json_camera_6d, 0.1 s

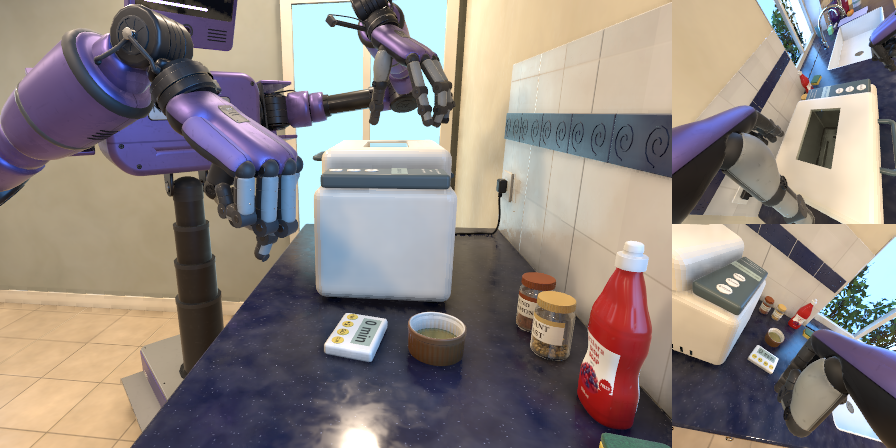R -121 37 644, -3 96 29, 93 13 -34, 0, tips 37 77 140, 30 83 218, 11 77 130, -17 70 115, -39 68 105. L 169 -279 1060, 2 96 27, -61 -20 77, 168, tips 26 19 216, 37 -182 218, 7 -183 219, -22 -184 213, -49 -181 180. Camera 371, -1 -96 -26
{"right": {"position": [-0.121, 0.037, 0.644], "rotation": [0.360, -0.261, 0.896, 0.932, 0.129, -0.337], "gripper": 0.000, "thumb": [0.037, 0.077, 0.140], "index": [0.030, 0.083, 0.218], "middle": [0.011, 0.077, 0.130], "ring": [-0.017, 0.070, 0.115], "little": [-0.039, 0.068, 0.105]}, "left": {"position": [0.169, -0.279, 1.060], "rotation": [-0.793, 0.174, -0.583, -0.609, -0.201, 0.768], "gripper": 0.168, "thumb": [0.026, 0.019, 0.216], "index": [0.037, -0.182, 0.218], "middle": [0.007, -0.183, 0.219], "ring": [-0.022, -0.184, 0.213], "little": [-0.049, -0.181, 0.180]}}

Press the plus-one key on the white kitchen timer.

{"right": {"position": [-0.069, 0.056, 0.654], "rotation": [0.286, -0.254, 0.924, 0.958, 0.070, -0.277], "gripper": 0.000, "thumb": [0.037, 0.077, 0.140], "index": [0.030, 0.083, 0.218], "middle": [0.011, 0.077, 0.130], "ring": [-0.017, 0.071, 0.116], "little": [-0.039, 0.067, 0.105]}, "left": {"position": [0.169, -0.279, 1.060], "rotation": [-0.794, 0.172, -0.583, -0.608, -0.203, 0.768], "gripper": 0.168, "thumb": [0.026, 0.019, 0.216], "index": [0.037, -0.182, 0.218], "middle": [0.007, -0.183, 0.219], "ring": [-0.022, -0.184, 0.213], "little": [-0.049, -0.181, 0.180]}}
